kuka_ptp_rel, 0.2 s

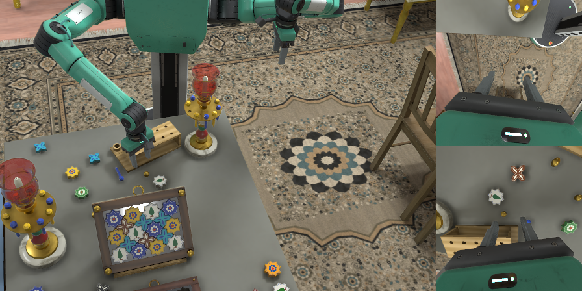R joints 106 18 -122 84 -71 61 12, 660 -61 917, 6 8 -100, 71 -70 -1, 50. L joints 138 66 -102 104 -63 115 -40, 457 402 1260, 1 0 -100, -99 -14 -1, 65. Torso joints 608. Base. Camera 1793 105 2298, -66 6 -75, 1 100 7

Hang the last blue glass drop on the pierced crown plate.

R: PTP_REL {A1 -1.82, A2 -1.07, A3 -1.59, A4 -4.33, A5 2.52, A6 4.22, A7 1.12}
R: GRIP(45.0)
